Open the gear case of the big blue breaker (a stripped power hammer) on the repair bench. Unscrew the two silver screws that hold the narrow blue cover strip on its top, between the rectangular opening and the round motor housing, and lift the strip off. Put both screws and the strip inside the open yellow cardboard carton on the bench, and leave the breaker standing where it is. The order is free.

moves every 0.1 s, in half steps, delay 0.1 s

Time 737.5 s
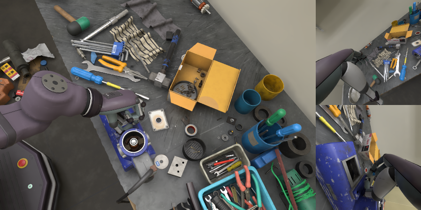C565 R495647299544581463568497573002t516528621i517553622m507537566r491535558l477535552e395563237 L428589372500600500413500451114t515524637i521391641m504391640r487390636l472389618e317557338

Ri499508501m500499507r500498507l501497507
Rt501496501i500502500m499500508r500499507l500499506
R499500497501518498500t501496502i500498500m499499507r500499506l500499505
R501500498501548498500
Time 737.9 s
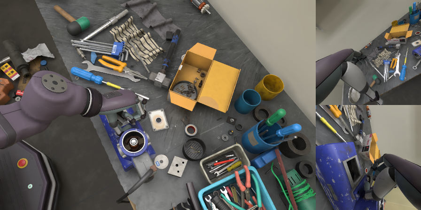C565 R494647300544582462569497573009t515524620i516561623m506536577r491533568l478532561e395563238 L428589372500600500413500451114t515524637i521391641m504391640r487390636l472389618e317557338

R503500499501578498500
R504502500500596500500m500500501r500500501l500500501
R502502501500602500500t502498502
R499502502500604500500
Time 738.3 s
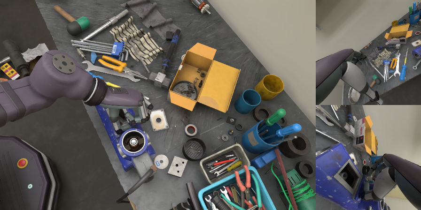C565 R495646299527582449591496541010t515522622i516560623m506535579r491532570l478532562e397566247 L428589372500600500413500451114t515524637i521391641m504391640r487390636l472389618e317557338

R496502502498604499500
R498504503498604499500t503500501
R496504502498588499500t503505500i501495500
R495504501500558500500t502506499
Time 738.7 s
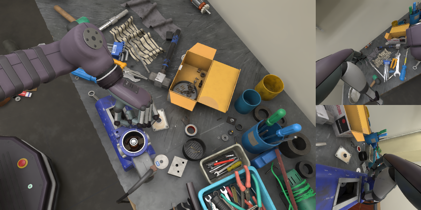C565 R494646298495582443599496486010t514522622i516560623m506535579r491532570l478532563e402579266 L428589372500600500413500451114t515524637i521391641m504391640r487390636l472389618e317557338

Rt502503499i500495500
Rt502498500i500495500
Ri500495500
Rt501497500i501494500
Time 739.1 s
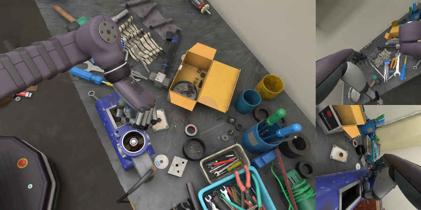C565 R493646299485582445595496468005t515525622i517555623m506534579r491532570l478532563e406589274 L428589372500600500413500451114t515524637i521391641m504391640r487390636l472389618e317557338

Ri501494499
R497504501499500502500i501494499
Ri500494499
Rt500501500i500498499
Rt501505499i501495497m500501498r500500498l500500498
